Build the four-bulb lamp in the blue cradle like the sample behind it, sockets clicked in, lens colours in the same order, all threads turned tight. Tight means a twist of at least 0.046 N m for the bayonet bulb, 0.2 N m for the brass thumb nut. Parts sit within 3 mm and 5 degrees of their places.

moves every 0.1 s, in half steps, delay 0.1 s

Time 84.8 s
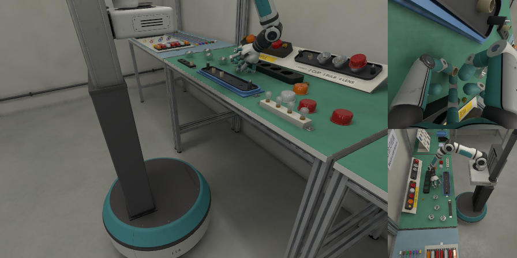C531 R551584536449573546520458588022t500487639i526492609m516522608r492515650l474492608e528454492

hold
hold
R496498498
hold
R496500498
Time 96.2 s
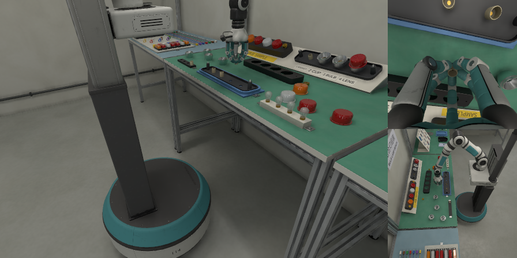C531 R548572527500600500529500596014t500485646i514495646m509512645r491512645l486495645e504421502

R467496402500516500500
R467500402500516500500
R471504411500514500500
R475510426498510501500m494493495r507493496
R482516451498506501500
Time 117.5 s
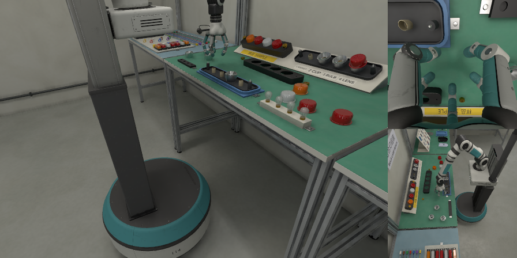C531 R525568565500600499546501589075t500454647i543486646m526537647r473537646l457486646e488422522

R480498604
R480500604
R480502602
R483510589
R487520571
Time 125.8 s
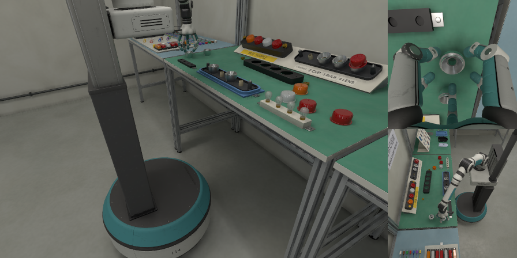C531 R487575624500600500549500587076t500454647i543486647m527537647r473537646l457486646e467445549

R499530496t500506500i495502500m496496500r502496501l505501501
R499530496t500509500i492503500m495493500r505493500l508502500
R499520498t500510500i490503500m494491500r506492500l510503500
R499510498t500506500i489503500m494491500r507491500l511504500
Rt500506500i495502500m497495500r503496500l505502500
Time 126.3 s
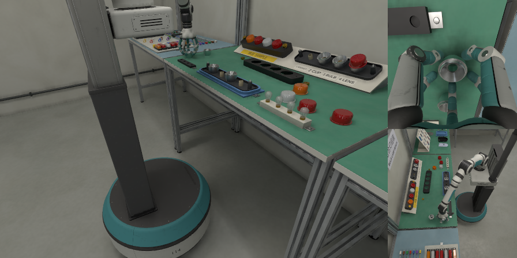C531 R487582624500600500549500587057t500464647i535489647m521529647r478530646l465488647e468450551

Rt500505500i499500500m497496500r503496500l505502500
R499494496t500503499i496502498m497496498r502497499l504501498
R501474494t500505497i490503496m494492496r505493496l509503496
R504452489t500508496i486505495m491488494r508489495l513504495
R510438470t500509496
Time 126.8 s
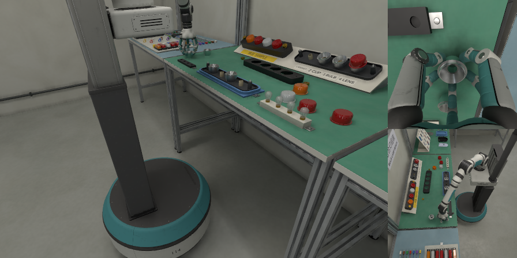C531 R487580624500600500549500587051t500467647i532490647m519527647r480527647l468489647e468448551

R517438447m492489495
R526448426t500508497i487504495
R533462411498498501500
R535478405l512505495
R535490402
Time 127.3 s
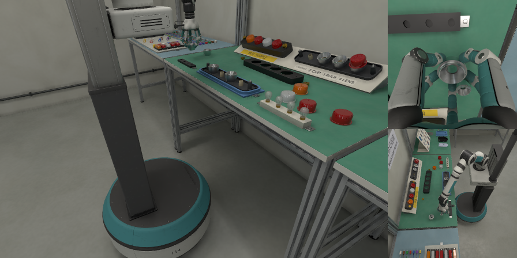C531 R493566608500600500549500587050t500467646i531490647m519526647r481527646l468489646e470431540

R536496399
R536496399
R534496400
R535498402499498498500
R537498401
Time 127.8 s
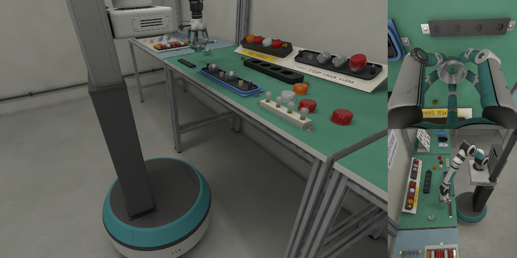C531 R504565579500600500548500588050t500467646i531490647m519526647r481527646l468490646e477418526

R536498399
R534498400
R535498402
R535498402500498500500
R534498400
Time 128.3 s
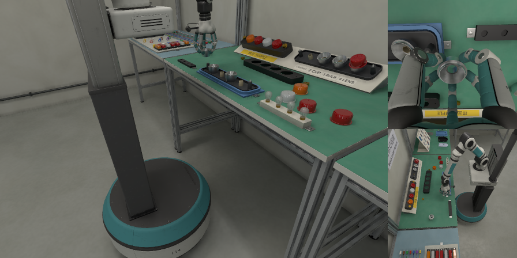C531 R514565552500600500547500588050t500467646i531490647m519526647r481527646l468490646e484412513

R534498400
R535498402
R535500402
R535502402
R531508416499498498500
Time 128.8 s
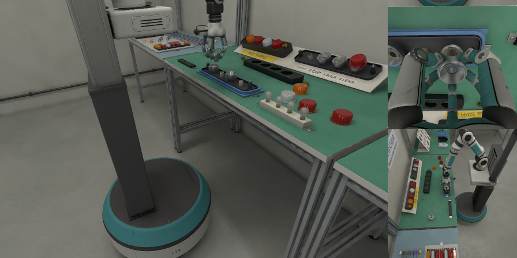C531 R523565527500600501547500588050t500467646i531490647m519526647r481527646l468490646e490409502

R523516432
R515524458
R505524481
R501514494
hold
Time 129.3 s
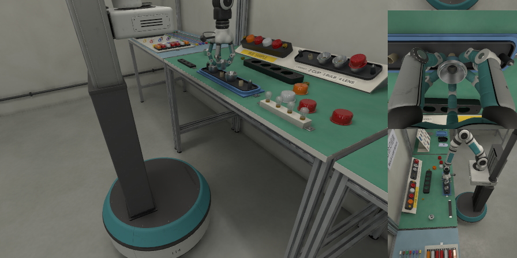C531 R529570512500600500546500589050t500467646i531490647m519526647r481527646l468490646e497412496

hold
R498522497
R498544497
R499540498
R499524498
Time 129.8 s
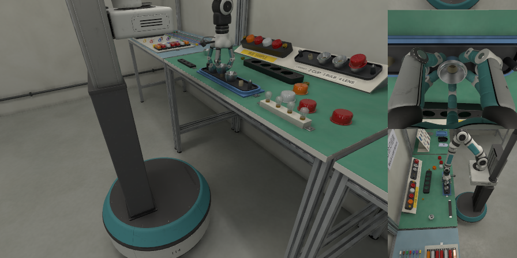C531 R528577512500600500546500589050t500467646i531490647m519526647r481527646l468490646e503418499

R499510498
R498502497
hold
hold
Rt500506498i491503497m495491496r505492497l509504497
R499498498t500502499i497501499m498497499r502497499l503501499
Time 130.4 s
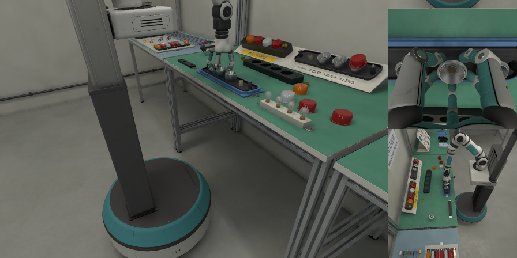C531 R528579512500600500546500589050t500467646i531490646m519526647r481527646l468490646e504419499

Rt500499500i501500500m500501500r500501500l499500500
hold
Rt500499500m500501500r500501500
R500496497i501500500m501501500r499501500l499500500
R500480497t500497500i503499500m502502500r498502500l497499500
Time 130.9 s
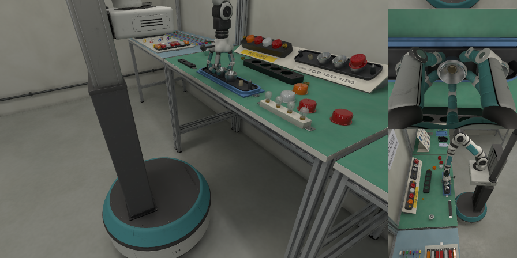C531 R528579512500600500546500589053t500465646i533489647m520528647r480529647l467489647e503419499

R498464501t500494500i507498500m505506500r496505500l493498500
R497456512t500490500i509497500m506508500r494507500l491497500
R496458531i508497500m505507500r495506500
R492468562t500495500r497504500
R490482589l498499500
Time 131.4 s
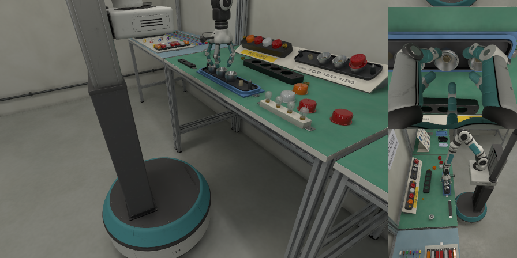C531 R528569520500600500546500589074t500455646i543486647m526536647r474536647l457486647e495412500

R490492601
R489498607
R489498607
R488498605
R489498607
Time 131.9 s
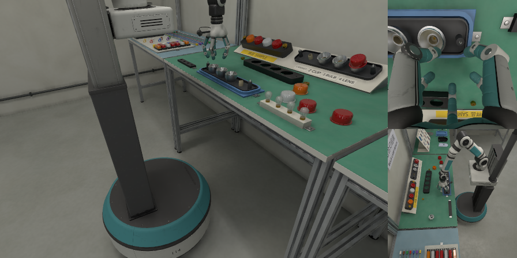C531 R525568546500600499546500589075t500454646i544486647m527537647r473537647l457486647e491415512

R489498607
R489498607
R489498607
R489498607
R488498605
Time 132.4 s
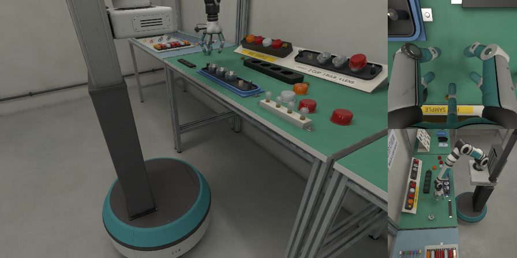C531 R522569580500600499546500589075t500454646i544486647m527537647r473537647l457486647e486426528

R490498604
R491498606
R489498607
R489498607
R489498607
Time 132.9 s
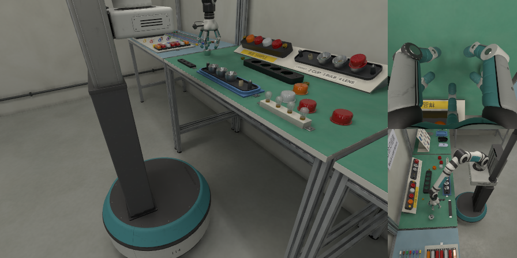C531 R520569608500600499546501589075t500454646i544486647m527537647r473537647l457486647e484437538

R490500604
R490510591
R492522575
R496528544
R498526517
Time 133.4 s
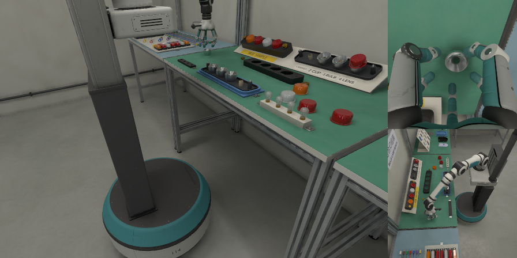C531 R517573633500600499546501589075t500454646i544486647m527537647r473537647l457486647e482459550

R500514503
R499502498
hold
hold
R500512497t500501500i498501500m499498500r501498500l502501500
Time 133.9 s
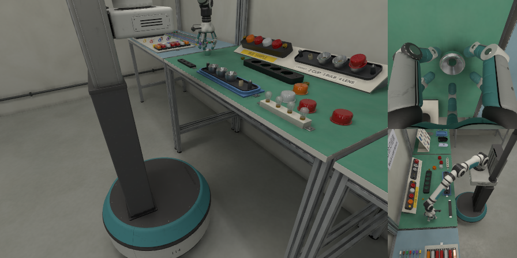C531 R517576634500600500546500589075t500454646i544486647m527537647r473537647l457486647e481465551

R500528497t500505500i495502500m497495500r503496500l505502500
R500530497t500508500i492503500m495492500r505493500l508503500
R498522497t500510500i490503500m493491500r506491500l510503500
R498508497t500511500i489504500m495494500r507491500l511503500
Rt500505500i495502500m496495500r503496500l505502500
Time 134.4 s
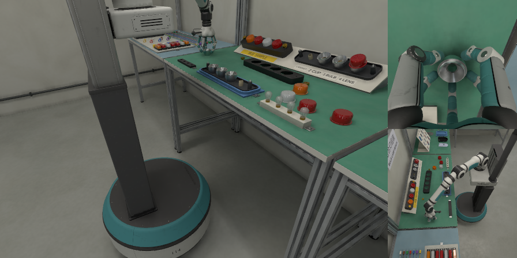C531 R517582634500600500546500589056t500464647i535489647m521529647r478529647l465489647e482470551

Rt500501500m499498500
R500494497t500503498i495501497m496494497r504495497l505502497
R499474493t500507497i490503496m493490495r507491495l510503496
R502452486t500509497i488504495m491488494r508489495l512504495
R505440464t500509497m491490495
R509440440500502500500
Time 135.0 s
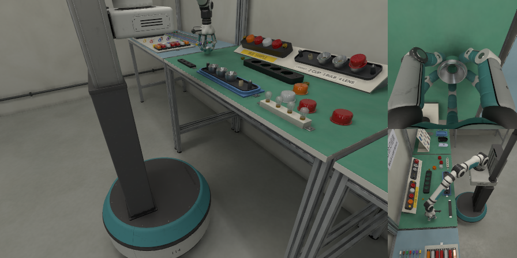C531 R518577633500600500546500589050t500466646i531490646m520526647r481527646l469490646e482464551

R515452418
R518468403
R518482395
R516492394498502501500
R516496394
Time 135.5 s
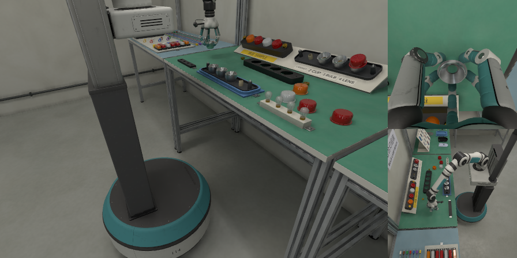C531 R522567608500600501547499588050t500467646i531490646m519527646r480527646l469490646e485436537

R519496394
R518498393500502500500
R518498393
R519498394
R519498394497502500500
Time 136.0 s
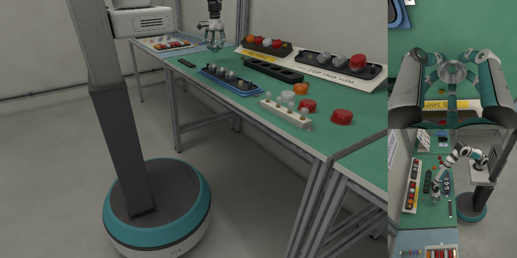C531 R527567581500600501548499588050t500467646i531490646m519527646r480527646l469490646e488426527

R519498394
R518496395
R516498394500502500500
R518498393l512503495
R519498394
